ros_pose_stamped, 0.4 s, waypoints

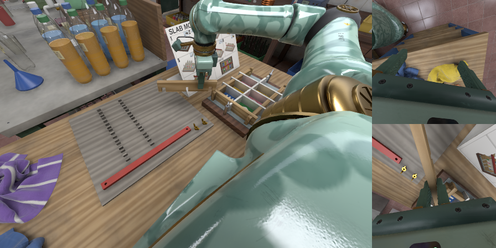R 386 -413 973, 0 0 -100, 69 -72 0, 13. L 205 578 1012, 1 0 -100, 58 82 1, 110. Base. Head -48 54. Camera 137 -54 1310, 39 -44 -81, -74 -67 0
right_pose: {position: {x: 0.3865, y: -0.4126, z: 0.9732}, orientation: {x: 0.928, y: 0.373, z: 0.000, w: 0.001}}
right_gripper: {position: 0.0134}
left_pose: {position: {x: 0.2045, y: 0.5780, z: 1.0125}, orientation: {x: 0.302, y: 0.953, z: 0.001, w: 0.006}}
left_gripper: {position: 0.1100}
base: {forward: 0.0000, left: 0.0000, turn_left: 0.000}
head: {pan: -0.836, tilt: 0.943}

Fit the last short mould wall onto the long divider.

right_pose: {position: {x: 0.3040, y: -0.5463, z: 0.9738}, orientation: {x: 0.980, y: 0.197, z: -0.005, w: 0.002}}
right_gripper: {position: 0.0004}
left_pose: {position: {x: 0.2046, y: 0.5780, z: 1.0125}, orientation: {x: 0.302, y: 0.953, z: 0.001, w: 0.005}}
